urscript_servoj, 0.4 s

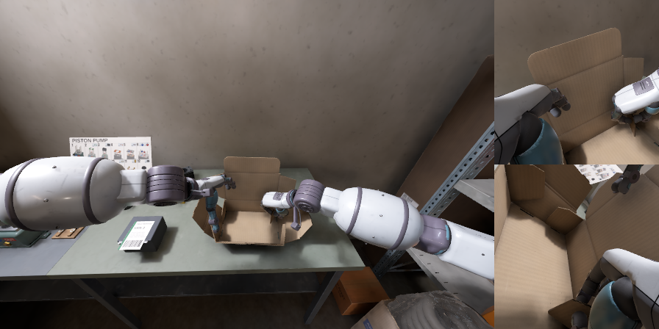R joints 83 51 -75 112 47 -47 6, 717 -116 39, 29 -10 -95, 55 83 8, 0, tips 24 46 132, 28 64 135, 8 56 78. L joints 116 57 -102 129 44 -49 84, 632 76 174, 3 -33 -94, -98 19 -10, 119, tips 21 33 140, 30 -149 141, 5 -149 141. Torso joints 462. Base. Head 0 33. Camera 214 0 621, 84 0 -54, 0 -100 0
servoj([1.4514, 0.8869, -1.3146, 1.9518, 0.8156, -0.8273, 0.1076]) # right
rq_move(255) # right
set_thumb([0.024, 0.046, 0.132]) # right
set_index([0.028, 0.064, 0.135]) # right
set_middle([0.008, 0.056, 0.078]) # right
servoj([2.0190, 1.0000, -1.7888, 2.2581, 0.7745, -0.8619, 1.4675]) # left
rq_move(0) # left
set_thumb([0.021, 0.033, 0.140]) # left
set_index([0.030, -0.149, 0.141]) # left
set_middle([0.005, -0.149, 0.141]) # left
set_torso([0.462])
set_base([0.000, 0.000, 0.0000])
set_head([-0.0008, 0.5752])

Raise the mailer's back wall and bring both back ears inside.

servoj([1.4475, 0.8833, -1.3187, 1.9467, 0.8146, -0.8276, 0.1076]) # right
set_thumb([0.027, 0.061, 0.125]) # right
set_index([0.031, 0.049, 0.124]) # right
set_middle([0.008, 0.056, 0.079]) # right
servoj([1.8795, 1.0770, -1.7075, 2.3031, 0.6114, -0.8584, 1.7885]) # left
set_thumb([0.021, 0.034, 0.140]) # left
set_middle([0.005, -0.150, 0.141]) # left
set_base([0.000, 0.000, 0.0001])
